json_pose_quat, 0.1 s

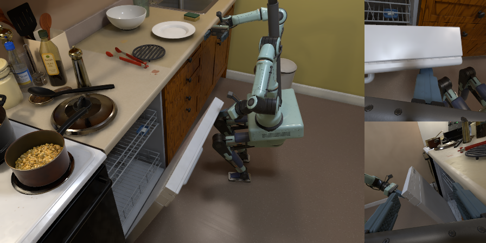R 259 -113 959, 32 95 -7, 94 -32 -12, 94. L 183 314 755, 64 -43 -64, -52 -85 5, 0. Camera 223 1426 1640, 11 -75 -65, -99 -14 0
{"right": {"position": [0.259, -0.113, 0.959], "rotation": [0.431, -0.617, -0.392, -0.529], "gripper": 0.094}, "left": {"position": [0.183, 0.314, 0.755], "rotation": [0.135, 0.874, -0.237, 0.402], "gripper": 0.000}}

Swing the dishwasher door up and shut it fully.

{"left": {"position": [0.245, 0.298, 0.787], "rotation": [0.125, 0.870, -0.232, 0.417]}}
